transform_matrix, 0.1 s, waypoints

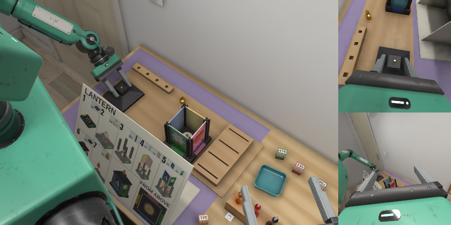R 393 -328 473, 47 88 -7, 88 -47 1, 110. L 385 341 53, 14 -70 -70, -98 -19 0, 53. Camera 145 -396 1035, 28 47 -84, 82 -57 -5
right matrix: 0.023 0.882 0.470 0.393 0.068 -0.471 0.880 -0.328 0.997 0.012 -0.071 0.473; gripper: 0.110
left matrix: 0.135 -0.981 0.140 0.385 -0.691 -0.195 -0.696 0.341 0.710 -0.003 -0.704 0.053; gripper: 0.053

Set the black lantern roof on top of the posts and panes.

right matrix: 0.022 0.882 0.470 0.393 0.068 -0.471 0.880 -0.329 0.997 0.012 -0.070 0.472
left matrix: 0.135 -0.981 0.141 0.385 -0.691 -0.195 -0.696 0.341 0.710 -0.003 -0.704 0.054; gripper: 0.024
